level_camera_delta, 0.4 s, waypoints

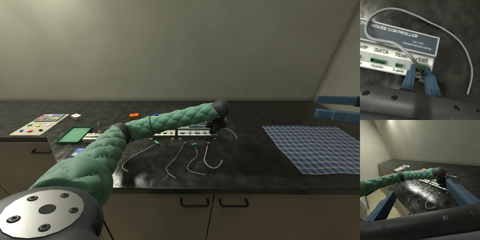R 364 159 344, -75 17 64, 66 2 75, 110. L 194 500 726, 0 91 42, 100 0 0, 19. Camera 542, 0 50 86, 100 0 0

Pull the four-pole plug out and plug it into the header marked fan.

R500500501500500500500 L501493500500500500481
